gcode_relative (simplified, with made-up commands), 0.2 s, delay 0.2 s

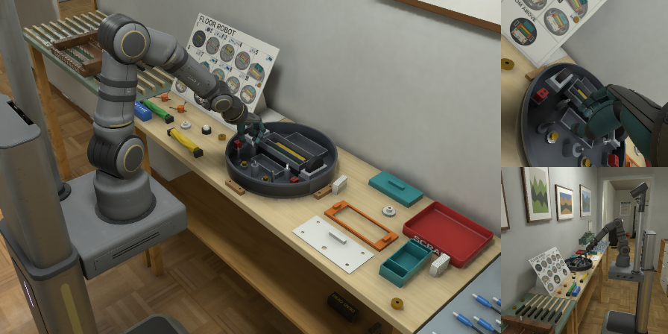R 465 1 99, 2 -1 -100, 100 -3 2, 24, tips 12 21 104, 18 58 105, 3 58 105. Base. Camera -352 -958 922, 53 61 -59, 76 -65 1

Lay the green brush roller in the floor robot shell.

G91 G1 X-2.6 Y34.4 Z-0.3 A0.3 B-0.2 C0.6 S24.3
